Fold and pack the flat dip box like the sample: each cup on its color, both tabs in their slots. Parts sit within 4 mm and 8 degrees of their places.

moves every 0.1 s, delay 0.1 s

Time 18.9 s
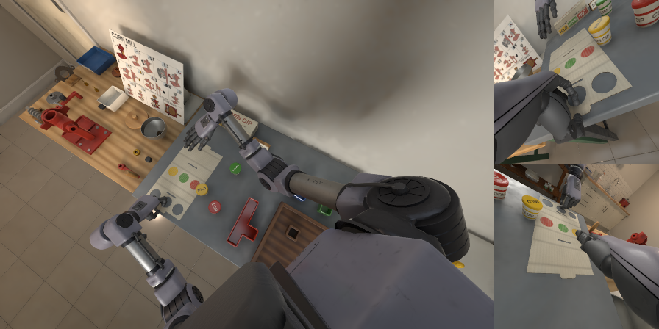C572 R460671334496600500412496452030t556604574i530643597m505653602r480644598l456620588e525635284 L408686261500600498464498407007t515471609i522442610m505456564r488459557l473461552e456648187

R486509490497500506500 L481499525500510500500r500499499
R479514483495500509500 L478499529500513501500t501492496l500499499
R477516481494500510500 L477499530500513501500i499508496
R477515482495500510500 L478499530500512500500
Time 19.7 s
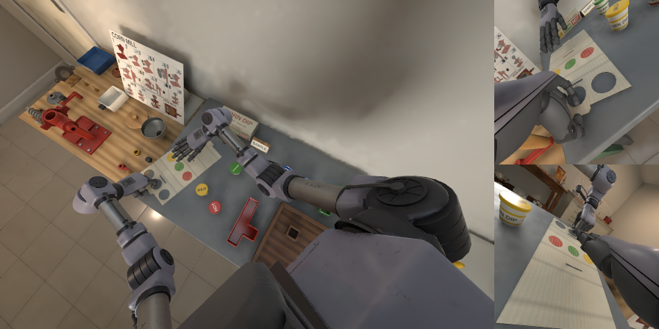C572 R437682322474596487417471453030t556604574i530643597m505653602r480644598l456620588e519637280 L386687282500600499438499422008t515471608i522442610m505455563r488458556l472460551e432631215

R491507492498500504500
hold
hold
hold
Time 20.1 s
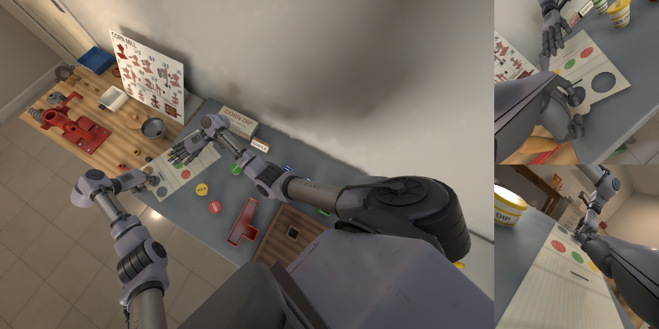C572 R439683319469594485418466455030t556604574i530643597m505653602r480644598l456620588e523636278 L390686286499600499434498425008t515471608i522442610m505455563r488458556l472460551e433624221

R494513497500499500500l500499501
R488525494500498500500l500502497
R488529493500498500500
R492524495
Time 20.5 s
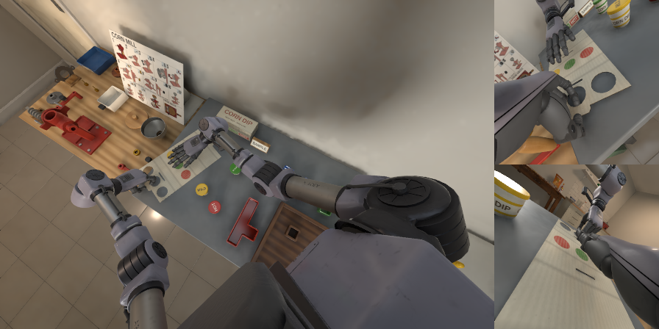C572 R436690317469594484418466454030t556604574i530643597m505653602r480644598l456619589e521634280 L390686285499600499434498425008t515471608i522442610m505455563r488458556l472460551e433625221

R496518496
R498513498
R499511499
R499510500 L500500500499500500500
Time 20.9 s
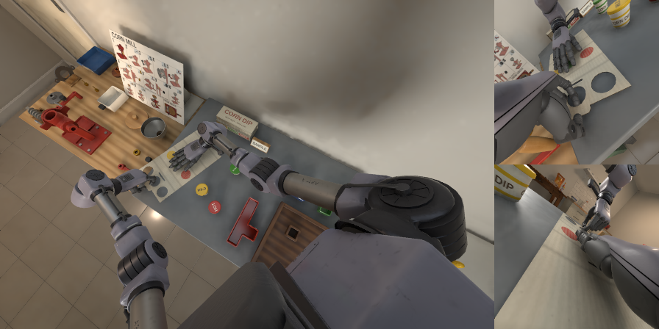C572 R435697316469594484419466453030t556604574i530643597m505654602r480644598l456620588e518630282 L390686285499600499434498425008t515471608i522442610m505455563r488458556l472460551e434625221

R500511500m500499500r500500499 L499499500498500502500
R501514500m500498502 L499496500496500505500t502493497
R501512499i500497503r500498502l500502497 L501492500493500508500
R502510499t499500500m500498503r500499502 L502487501491500510500
